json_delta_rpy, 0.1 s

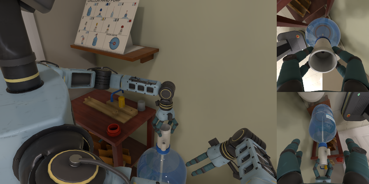R 545 -129 894, -2 54 -84, -100 -3 0, 112, tips 19 -66 131, 19 66 131, -19 66 131, -19 -66 131. L 540 101 886, 0 0 -100, 98 -19 0, 44, tips 20 29 130, 19 -31 131, -19 -31 131, -19 31 131. Base. Camera 79 -408 1453, 47 75 -46, 85 -53 -1

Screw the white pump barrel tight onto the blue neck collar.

{"left": {"grip": 0.44, "thumb": {"thumb_x": 0.2, "thumb_y": 2.3, "thumb_z": 0.0}, "index": {"index_x": 0.0, "index_y": -2.6, "index_z": 0.1}, "middle": {"middle_x": 0.0, "middle_y": -2.5, "middle_z": 0.0}, "ring": {"ring_x": 0.0, "ring_y": 2.3, "ring_z": 0.0}}}
